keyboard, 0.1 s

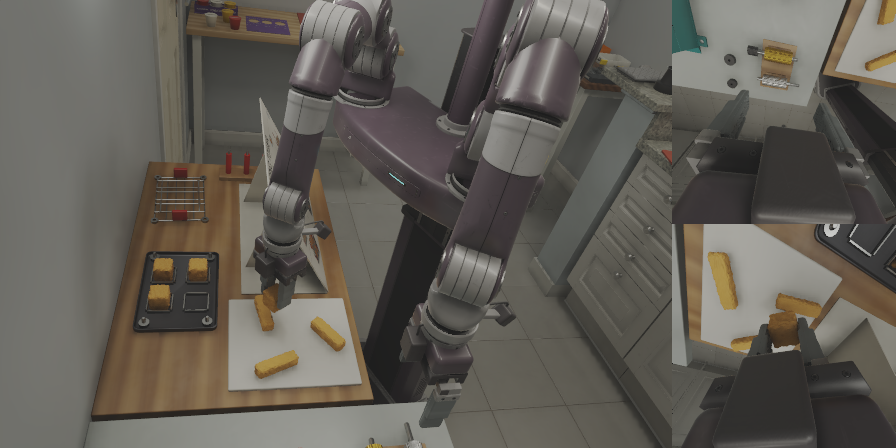R -4 723 688, 1 100 0, -70 0 71, 39. L 214 596 421, 0 100 1, -16 -1 99, 94. Base. Camera 822, 10 61 79, 99 -15 0

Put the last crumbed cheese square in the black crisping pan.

R> a15 e4 x2
